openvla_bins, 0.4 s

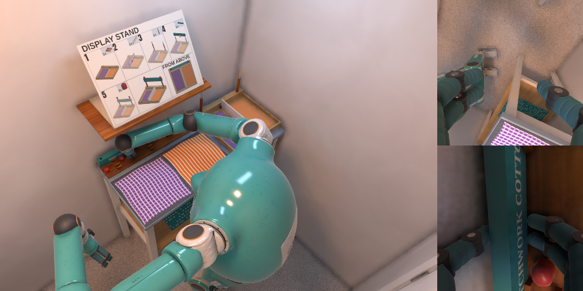R -440 10 1537, -23 9 97, 53 85 4, 37, tips 0 -27 145, 12 27 147, -12 27 147. L -418 380 1097, 7 64 77, -90 -30 32, 60, tips 0 39 146, 12 -38 146, -12 -38 146. Base. Camera 1270, 8 -63 -77

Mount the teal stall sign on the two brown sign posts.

128 128 129 128 128 128 67 128 127 128 128 124 128 128 124 128 128 128 128 128 128 128 123 128 128 128 128 128 128 128 128 128 128 128 128
